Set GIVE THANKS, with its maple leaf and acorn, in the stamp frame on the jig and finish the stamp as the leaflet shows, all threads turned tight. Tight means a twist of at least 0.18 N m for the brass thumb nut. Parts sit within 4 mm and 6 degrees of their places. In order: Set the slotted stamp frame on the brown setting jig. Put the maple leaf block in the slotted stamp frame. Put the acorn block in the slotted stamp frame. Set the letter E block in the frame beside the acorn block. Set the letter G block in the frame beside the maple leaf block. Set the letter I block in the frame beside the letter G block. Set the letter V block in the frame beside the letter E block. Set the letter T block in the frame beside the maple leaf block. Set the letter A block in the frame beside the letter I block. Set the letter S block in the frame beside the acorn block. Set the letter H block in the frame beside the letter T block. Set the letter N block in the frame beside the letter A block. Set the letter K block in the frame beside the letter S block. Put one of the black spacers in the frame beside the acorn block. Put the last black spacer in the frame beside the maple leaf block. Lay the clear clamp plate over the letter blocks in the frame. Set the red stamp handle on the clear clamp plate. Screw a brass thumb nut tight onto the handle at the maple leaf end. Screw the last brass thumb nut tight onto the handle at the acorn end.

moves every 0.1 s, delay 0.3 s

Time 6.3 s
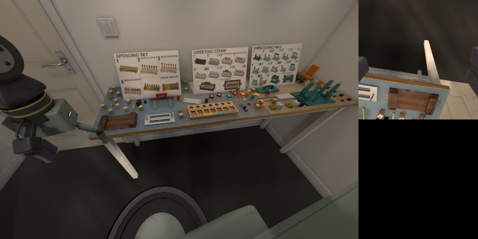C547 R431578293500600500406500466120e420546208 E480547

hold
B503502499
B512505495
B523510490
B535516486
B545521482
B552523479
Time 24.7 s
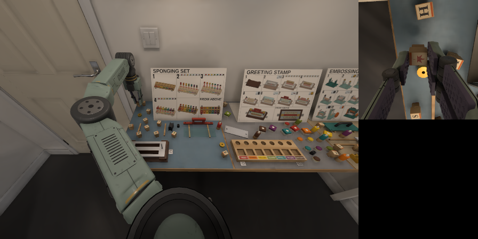C546 R434615402500600500600500495023e439564312 E500546

R508493458499471499500
R510496447500465499500
R511499440500461499500
R512500437499460499500
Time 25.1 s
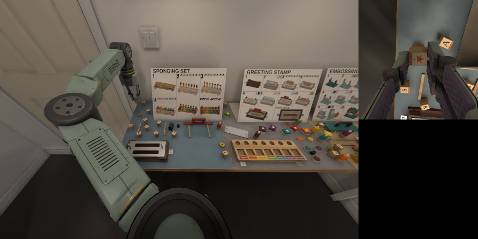C546 R436605392499600500599501517023e435557305 E500546

R512501435498459498500e479492445
R512501437499460498500e482500448
R512501437499459498500e486498446
R512501439499460499500e489502449
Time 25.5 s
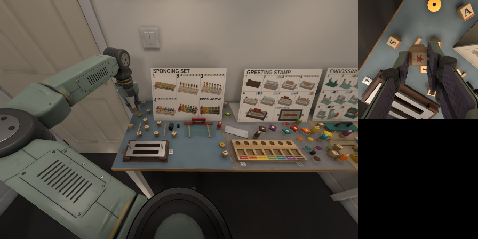C546 R441604367499600501575500566023e423549282 E500546

R511501445499463499500e492505454
R509509456499471499500e496503462
R506517468499479499500
R503524482499488499500
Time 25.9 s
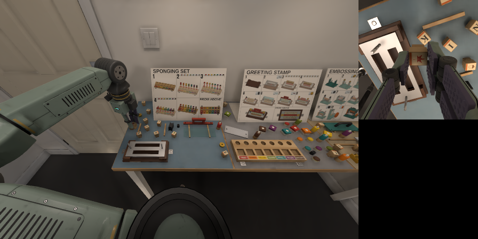C546 R446605342499600501526499597023e416549259 E500546

R501528492499495499500
R501520498
R501508500
hold
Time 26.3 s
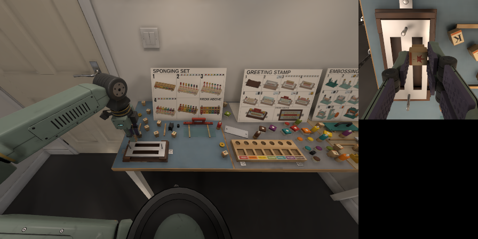C546 R448612330500600500500499600023e415550246 E500546

hold
hold
R500502500
R500504500
R500505500
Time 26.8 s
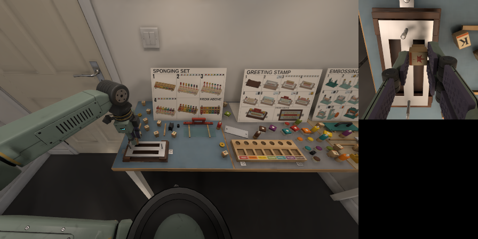C546 R449616330500600500499500600023e415552246 E500546

R500505500
R500505500
R500505500
R500505500
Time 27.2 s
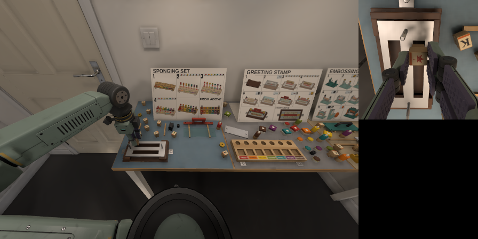C546 R449618330500600500499500600023e414553246 E500546

R500505500
R500505500
R500505500
R499505500
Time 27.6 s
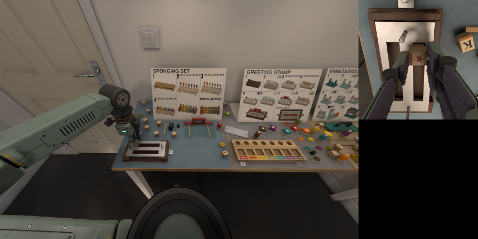C546 R449620330500600500500500600023e414554246 E500546

R499504500
R499504500
R499503500
R500502500
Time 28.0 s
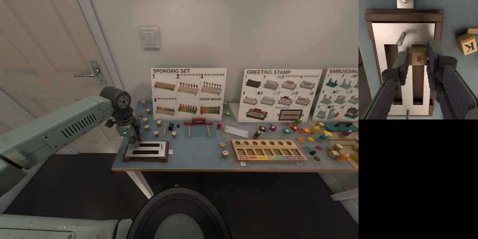C546 R448622330500600500500500600023e414555246 E500546

hold
hold
R500501500500501500510
R500501500500501500504
R500496500500500500500
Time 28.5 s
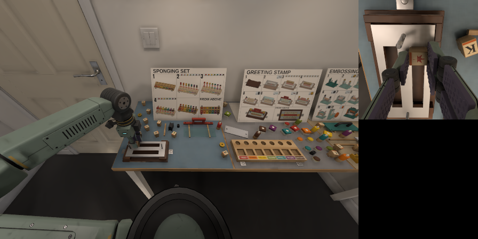C546 R448623330500600500499500600023e414555246 E500546

R500483500
R503472504500501500500
R510470515500503500500
R517476528500504500500
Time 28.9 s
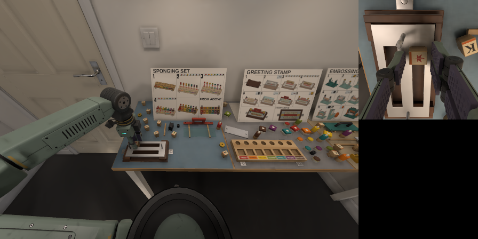C546 R448621330500600500500500600033e414555246 E500546

R526488541500506500507
R531497548500508500500e509500558
R533500551500509500500e513504561
R533501551500509500500
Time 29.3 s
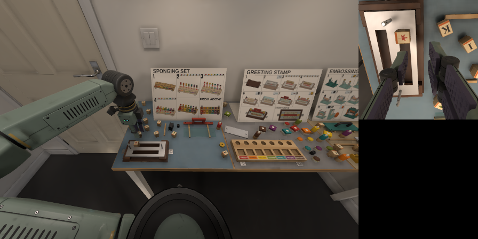C546 R453610338500600500505500600027e416549253 E500546

R530506547500509500500
R524512538501507500500
R514520523501504500500
R506522510
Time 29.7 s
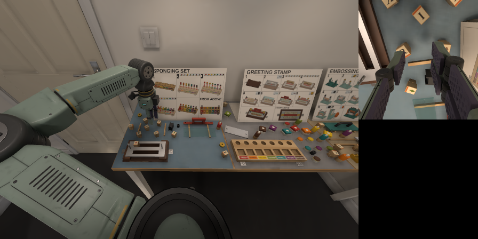C546 R467610359500600499518501598035e421550278 E500546

R501514502
hold
hold
hold
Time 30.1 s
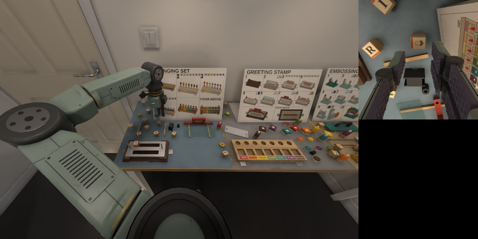C546 R473618368500600499523501597035e426553291 E500546

R496506501
R493512501
R494515501500499500500
R497514500
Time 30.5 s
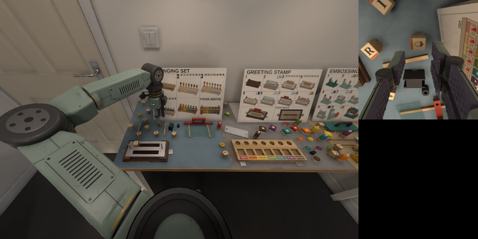C546 R472618368500600500523500597035e426554291 E500546

R499513500
R500511500
R500507500
R500503500
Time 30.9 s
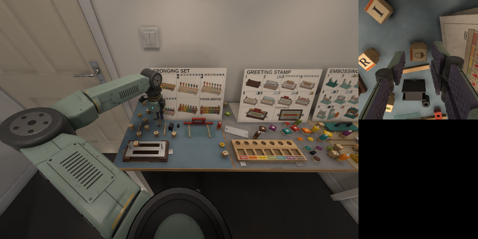C546 R470624368500600500522500598035e425557291 E500546

hold
hold
R500500500500500500484
hold
hold
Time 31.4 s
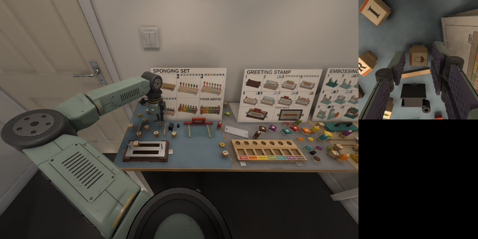C546 R470627368500600500522500598035e424558291 E500546

hold
hold
hold
R500492500
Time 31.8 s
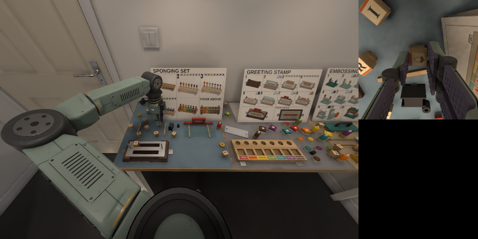C546 R470627368500600500522500598023e424558291 E500546

R500479500
R500464497
R500452492
R501454479500498500500e498479481
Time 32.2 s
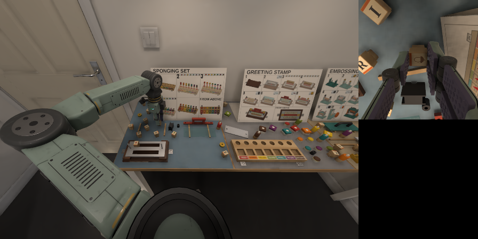C546 R470625368500600500522500598023e424557291 E500546

R503470460500493500500e487497471
R504485445499489500500e481504462
R504495439499489499500e483501456
R504505439498490499500e486499454
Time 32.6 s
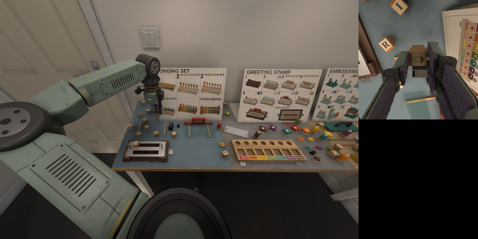C546 R471607362500600501520499598023e425549286 E500546

R503516446498491500500e489502459
R502524462498493500500e492507473
R502528481
R501524493499499499500
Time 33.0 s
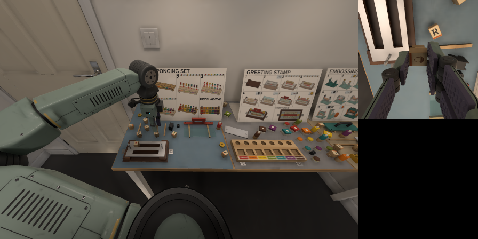C546 R472606337500600501504499600023e418550268 E500546

R500512499
hold
hold
hold
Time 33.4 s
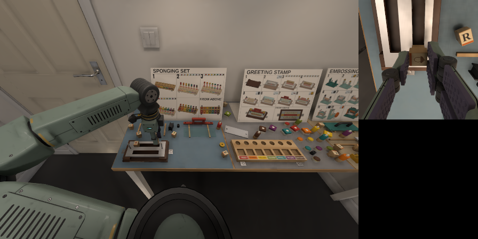C546 R473616330500600499500501600023e415553261 E500546

R500501500
R500503500
R499505500
R499505500
R500505500
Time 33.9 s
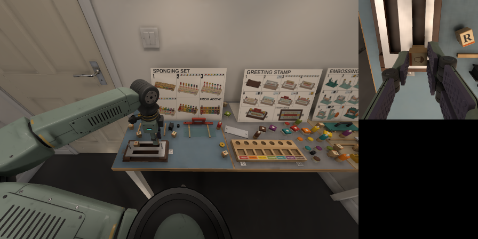C546 R473616330500600500500500600023e415553260 E500546

R501505500
R500505500
R500505499
R500505499
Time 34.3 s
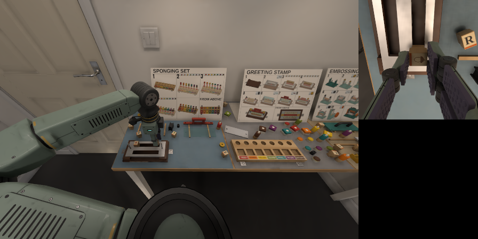C546 R473619330500600500500500600023e415554261 E500546

R500504500
R501504500
R501504500
R501504500
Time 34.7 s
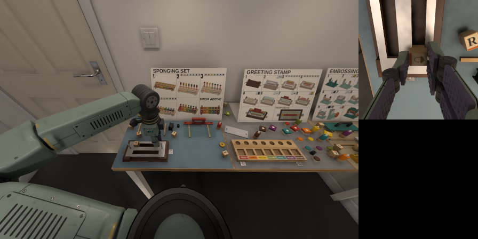C546 R473621330500600500500500600023e415555261 E500546

R501504500
R500503500
hold
hold
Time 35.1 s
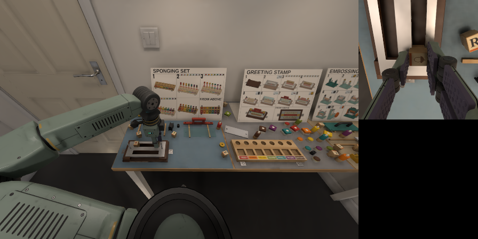C546 R473622330500600500500500600023e415556261 E500546

R500501500500500500510
R500501500500500500504
R500494500
R500480500
R505470500500503500508
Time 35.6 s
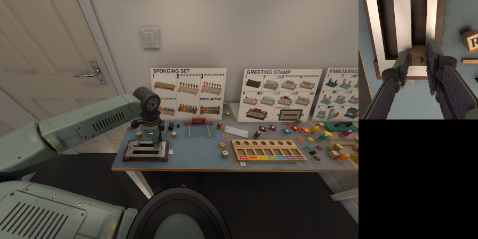C546 R473623330500600500500500600023e414556261 E500546

R515470498500507500500
R531479496500513500500
R546490493500520500500e510495533
R557498491500525500500e514498545
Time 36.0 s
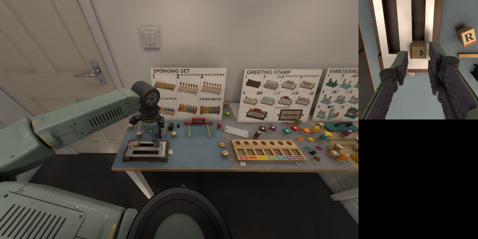C546 R474616330500600500501500600027e415553261 E500546

R560501491500526500500e518496549
R561500491500526500500e524495553
R562500491500526500500e528509561
R563500491500527499500e534514563
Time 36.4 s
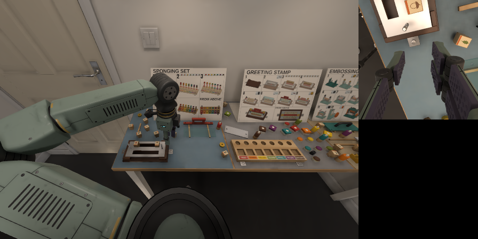C546 R492610327500600500528500596035e419550273 E500546

R562501491499527499500e542507558
R562500491499527499500e549499552
R562500490500527499500e554497547
R559502491500525499500e553498540
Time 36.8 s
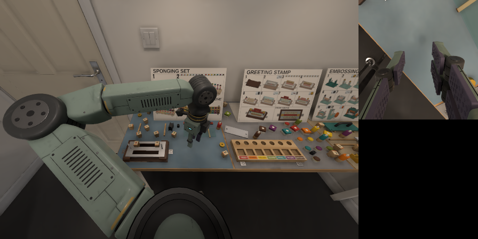C546 R518610323499600500562500578035e432551298 E500546

R550506493500522499500e548502531
R536512495500517499500e535507522
R519521498
R506521500
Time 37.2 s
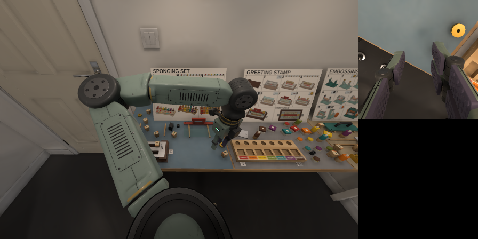C546 R544611319499600500587501548035e454550319 E500546

R501511500
R500502500
hold
hold
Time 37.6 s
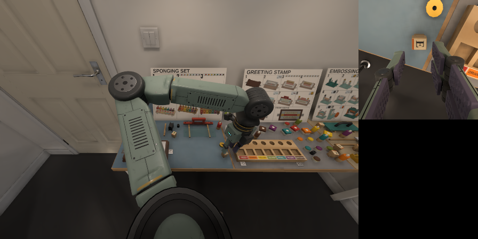C546 R554618318499600500594501535035e464553326 E500546

R499507503
R498513506
R498514506
R499513503
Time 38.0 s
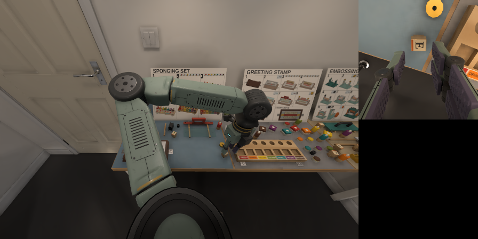C546 R554618318500600500594500535035e464553326 E500546

R500513501
R500512500
R500507500
hold
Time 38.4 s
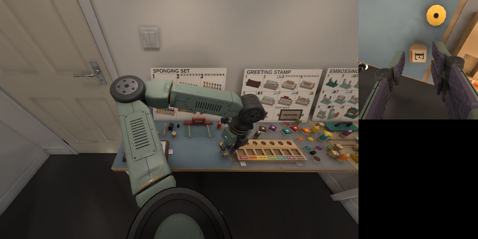C546 R553624320500600500594500535035e464556326 E500546

hold
R500500500500500500483
hold
hold
hold
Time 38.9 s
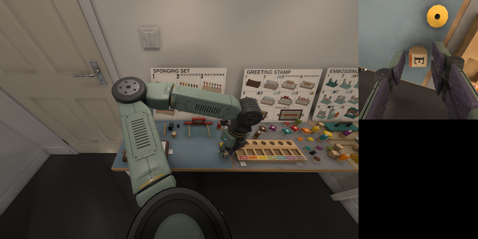C546 R554627320500600500594500535035e464557327 E500546

hold
hold
R500497500
R500486500
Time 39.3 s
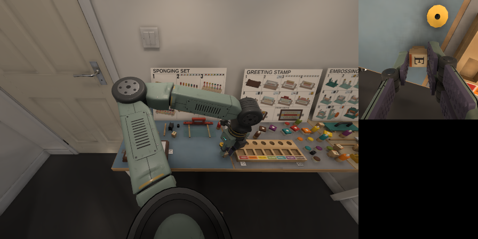C546 R554627320500600500594500535023e464557327 E500546

R499472500
R496459500
R491454501500499500500e489484489
R481462502500493500500e481488485
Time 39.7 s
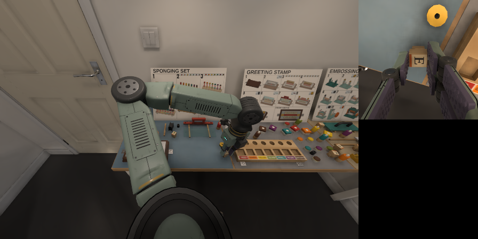C546 R554625320500600500594500535023e464556326 E500546

R469476504500486500500e470492479
R454489506500479501500e457497471
R442496507499476501500
R437500507499474500500
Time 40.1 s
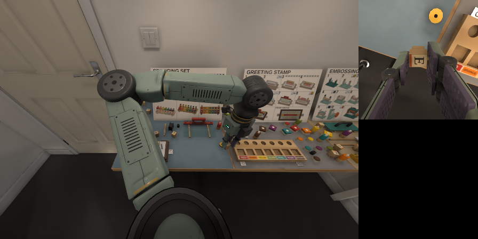C546 R549607320501600500592499539023e459549321 E500546

R436500507499474500500
R435500508500474501500
R437500507500475501500e463509447
R436501507500474501500e469511447
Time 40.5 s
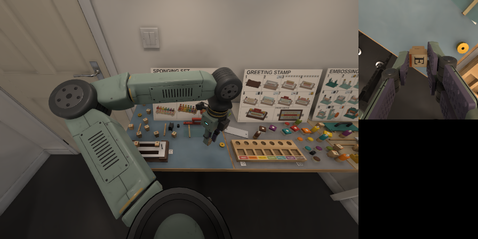C546 R527605323501600500575499567023e438550306 E500546

R436501508499474501500
R435500508499473501500
R439501507500475501500
R445506507500477501500
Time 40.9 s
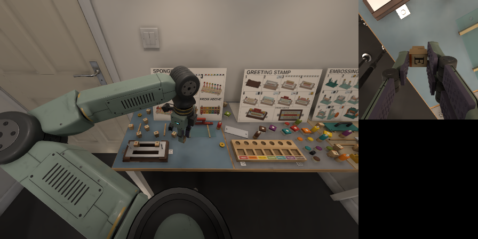C546 R500605326501600500545499589023e421554282 E500546

R456513506500481501500e492510473
R474521504500489501500
R489525501
R498518500
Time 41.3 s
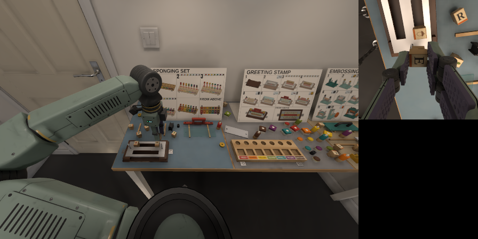C546 R475605329501600500509500600023e415556262 E500546

hold
hold
hold
R500501500
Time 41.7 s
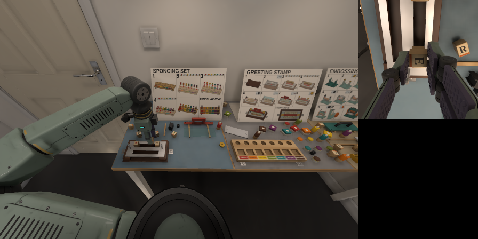C546 R467614329500600499499501600023e413561258 E500546

R500503500
R500505500499501500500
R500506501
R500505501499500500500
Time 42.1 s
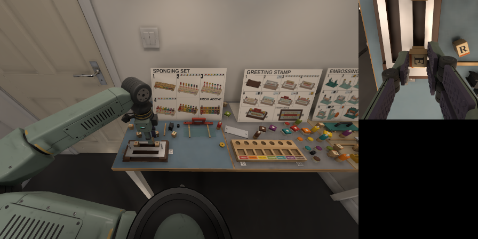C546 R467614329500600500500500600023e413561258 E500546

R500505500
R500505500499500500500
R500505500
R500505501499500500500
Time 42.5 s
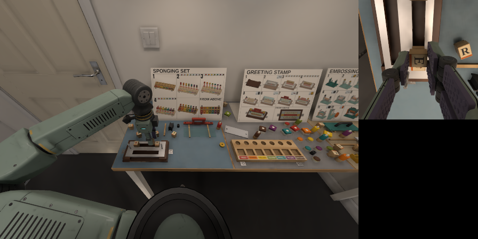C546 R467617330500600498500502600023e413562259 E500546

R500505501499500500500
R500505501499500500500
R500505500
R501504500
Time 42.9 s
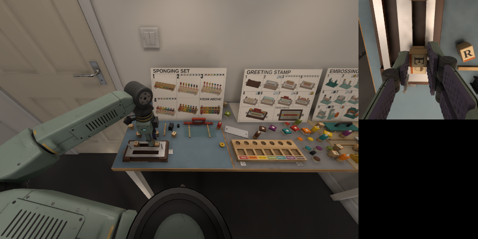C546 R467619330500600497500503600023e413562260 E500546

R501504500
R501504500
R501504500
R501504500
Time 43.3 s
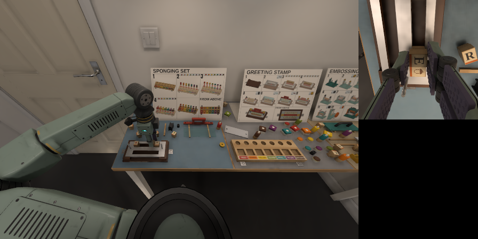C546 R468621330500600496500504600023e413563260 E500546

R500504499501500500500
R500503499
hold
hold
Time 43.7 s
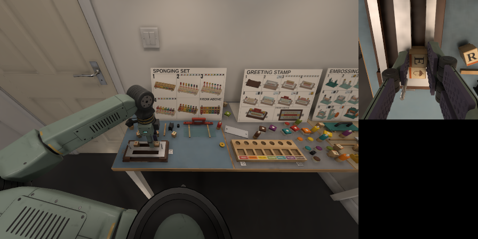C546 R468623330500600496500504600023e412564261 E500546

R500501500500500500510
R500501500500500500504
R500493500
R501479500
R506470503501503500509
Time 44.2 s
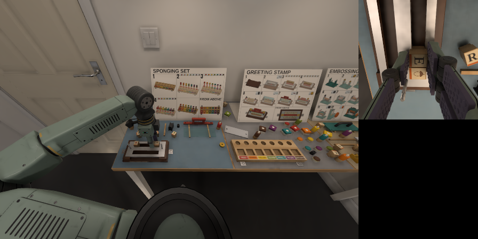C546 R468623330500600497500503600023e412564260 E500546

R517469507503507500500e504489512
R531475514506513500500
R545485521510520500500
R555491525512524500500
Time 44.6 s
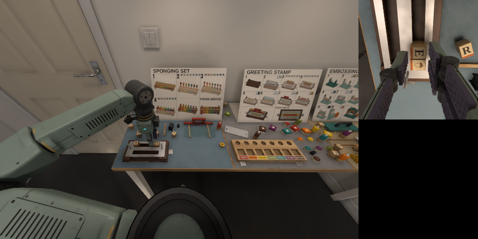C546 R469616330500600498502502600027e413561260 E500546

R558493526513525502500
R558493526513525503500
R560492527514526504500e526493549
R560492527514526505500e530493548
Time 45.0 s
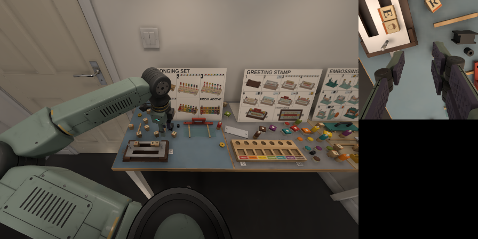C546 R486608338501599511528489596036e417558274 E500546

R559493527514525506500
R560492527514525507500
R558492526514523508500e541490540
R558492527514523509500e544502542
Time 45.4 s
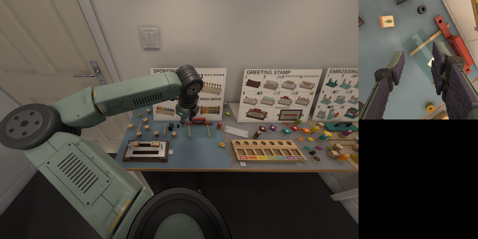C546 R511605349502596529561476576036e428554294 E500546

R559492527514523511500e548503540
R560492527515523512500e551500535
R559492527515522513500e551503531
R557495528515521514500e552502526
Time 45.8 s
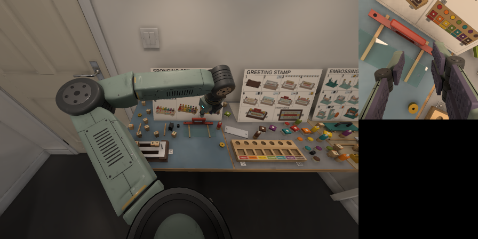C546 R536601361503589546585474545036e446550313 E500546

R553500530515520515500e549498519
R545506533513517513500
R533514534509511508500
R521521534505506504500
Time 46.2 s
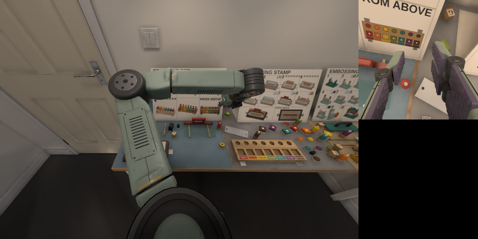C546 R560598372504579561598486511036e468551326 E500546

R511523529
R504518521
R500510510
hold
